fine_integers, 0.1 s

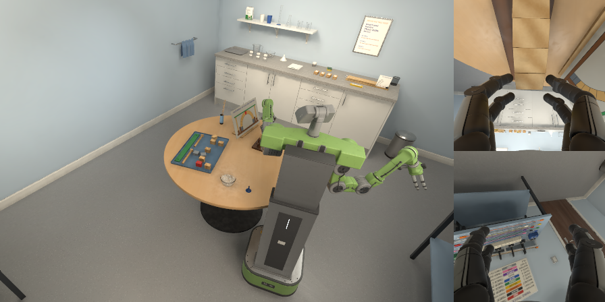R 267 -712 343, 24 -66 -71, 94 -3 34, 126, tips 18 -74 147, 18 74 147, -18 74 147, -18 -74 147. L 807 318 208, 48 -9 -87, 19 98 0, 53, tips 18 34 147, 18 -35 147, -18 -34 147, -18 34 146. Base. Camera -1178 128 1332, 76 22 -61, 31 -95 6
26724,-71168,34264,18181,15457,-3417,12610,1842,-7388,14666,1842,7368,14672,-1842,7368,14672,-1842,-7370,14671,80727,31811,20755,2449,26169,-672,5320,1830,3433,14676,1842,-3487,14706,-1842,-3380,14691,-1842,3356,14620,0,0,0

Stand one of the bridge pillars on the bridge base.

26727,-71181,34256,18184,15460,-3417,12610,1842,-7381,14669,1842,7362,14675,-1842,7362,14674,-1842,-7362,14674,80488,31910,21476,2449,26170,-674,5309,1830,3495,14675,1842,-3500,14707,-1842,-3480,14691,-1842,3373,14623,0,-8,-3
